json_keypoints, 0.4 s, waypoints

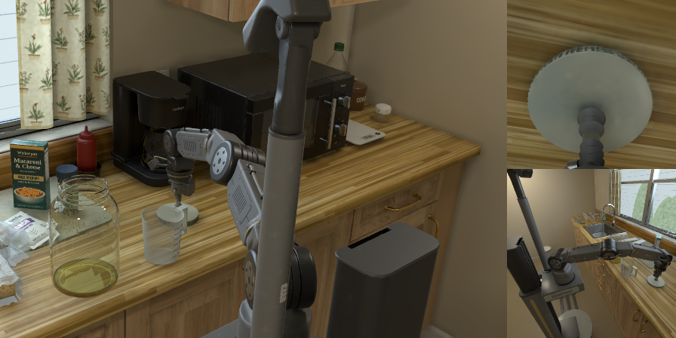R 672 -250 26, 0 0 -100, 42 -91 0, 0. Base. Camera -711 869 973, 64 -65 -42, -68 -73 7
{"arm": {"points": [672.1, -250.0, 145.6, 667.7, -241.0, 25.6, 676.2, -259.1, 25.6]}, "base": [0.0, 0.0, 0.000]}

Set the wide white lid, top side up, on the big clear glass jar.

{"arm": {"points": [672.6, -249.5, 135.6, 668.1, -240.8, 15.5, 676.6, -259.0, 15.6]}}
